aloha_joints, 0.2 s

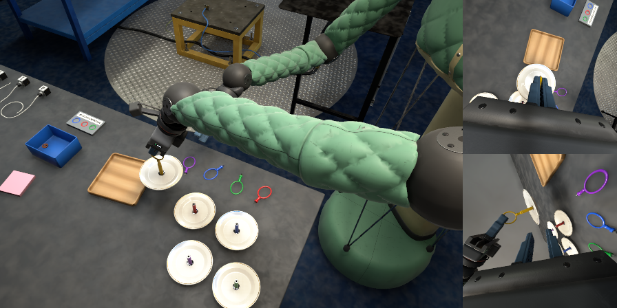R joints 18 22 -28 105 46 -41 78, 815 -42 153, 66 66 -36, -32 -19 -93, 26. L joints 90 28 -109 86 -108 46 40, 945 34 213, 42 -23 -88, -48 -88 0, 3. Torso joints 831. Camera 879 631 887, -14 -62 -77, -98 22 0
[1.570, 0.482, -1.910, 1.500, -1.891, 0.810, 0.695, 0.03, 0.308, 0.388, -0.496, 1.826, 0.802, -0.711, 1.363, 0.23, 0.831]

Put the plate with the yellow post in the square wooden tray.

[1.546, 0.412, -1.894, 1.379, -1.849, 0.804, 0.640, 0.00, 0.291, 0.421, -0.492, 1.859, 0.816, -0.708, 1.372, 0.23, 0.836]
